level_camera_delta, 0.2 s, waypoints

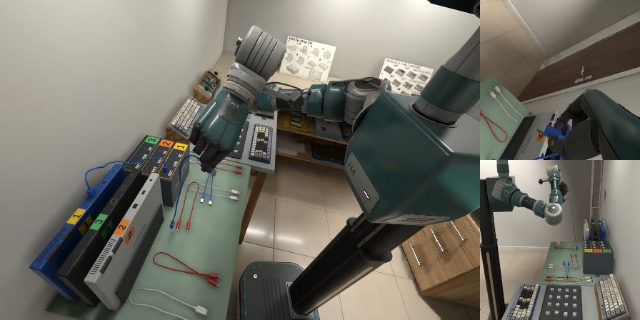R -13 313 319, -35 94 5, -17 -1 -99, 3, tips 17 33 124, 16 59 126, 7 45 63, -10 43 56, -22 41 51. Base. Camera 716, 11 68 73, 99 -16 0

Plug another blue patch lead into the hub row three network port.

R487403505506499528497t501507498i501492498m500500500r500500500l500500500 B499499500
